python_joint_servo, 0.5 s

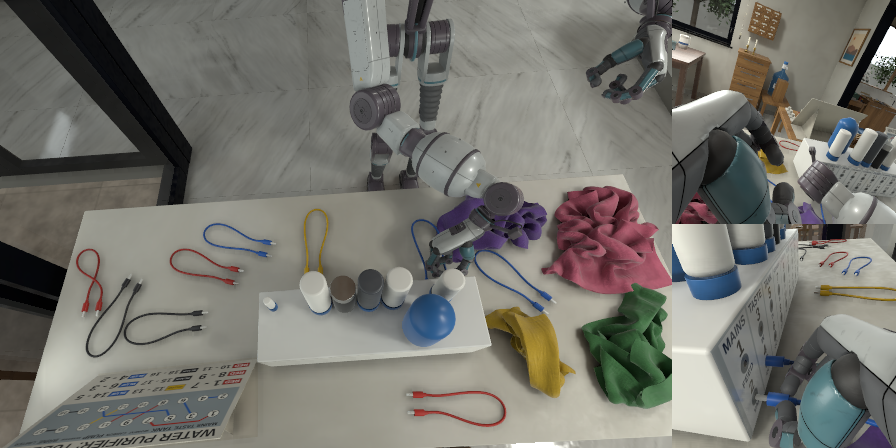R joints 44 -1 -44 71 -28 -101 140, 780 -17 32, 57 -4 -82, -7 -100 0, 0, tips 24 42 133, 27 70 136, 9 56 78. L joints -25 57 32 137 80 -35 46, 470 298 357, 24 -79 -56, -97 -17 -18, 12, tips 24 -36 133, 26 -81 135, 9 -55 93. Torso joints 553. Base. Camera 1052 -279 970, -43 -3 -90, 4 100 -5
right.servo_j([0.771, -0.025, -0.760, 1.233, -0.481, -1.758, 2.438])
right.gripper.move(0.000)
right.move_thumb(0.024, 0.042, 0.133)
right.move_index(0.027, 0.070, 0.136)
right.move_middle(0.009, 0.056, 0.078)
left.servo_j([-0.439, 1.003, 0.567, 2.400, 1.393, -0.608, 0.794])
left.gripper.move(0.012)
left.move_thumb(0.024, -0.036, 0.133)
left.move_index(0.026, -0.081, 0.135)
left.move_middle(0.009, -0.055, 0.093)
torso.move(0.553)
base.move(0.000, 0.000, 0.000)

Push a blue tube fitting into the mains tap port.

right.servo_j([0.786, -0.024, -0.770, 1.212, -0.467, -1.749, 2.449])
right.move_thumb(0.027, 0.058, 0.126)
right.move_index(0.031, 0.055, 0.127)
left.servo_j([-0.439, 1.003, 0.563, 2.398, 1.393, -0.607, 0.793])
left.move_thumb(0.023, -0.036, 0.133)
left.move_index(0.025, -0.081, 0.135)
